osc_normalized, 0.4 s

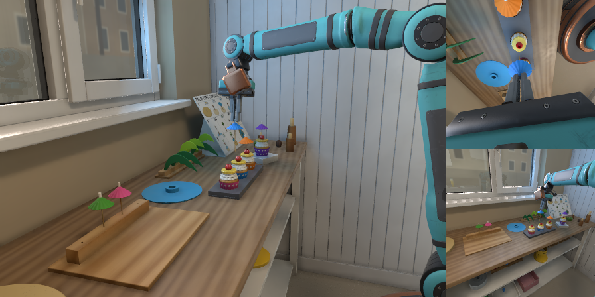R 701 17 224, -7 23 -97, -95 -32 -1, 5. Camera 87 903 373, 58 -78 -23, -80 -60 -2

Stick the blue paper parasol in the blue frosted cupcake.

[-0.006, -0.039, -0.005, 0.000, 0.000, 0.000, 0.89]
